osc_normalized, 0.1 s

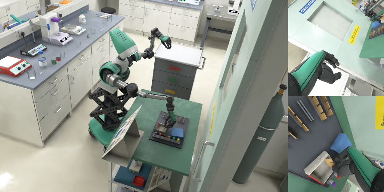R 699 -414 66, -35 -52 -78, 91 0 -41, 0, tips 15 39 124, 23 52 126, 7 52 125, -10 43 56, -22 42 51. L 425 331 382, 60 6 -80, -70 53 -48, 20, tips 15 -29 124, 24 -65 125, 7 -64 125, -10 -40 67, -22 -39 60. Base. Camera 990 -1858 1386, -27 77 -58, 92 39 9

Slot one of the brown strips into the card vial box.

[0.000, -0.005, -0.004, 0.032, 0.000, 0.001, 1.00, 0.000, 0.000, 0.000, 0.000, 0.000, 0.000, 0.000, 0.000, 0.000, 0.000, 0.000, 0.000, 0.000, 0.000, 0.000, 0.000, 0.000, 0.000, 0.000, 0.000, 0.000, 0.59, 0.000, 0.000, 0.000, 0.000, 0.000, 0.000, 0.000, 0.000, 0.000, 0.000, 0.000, 0.000, 0.000, 0.000, 0.000, 0.000, 0.000, 0.000]
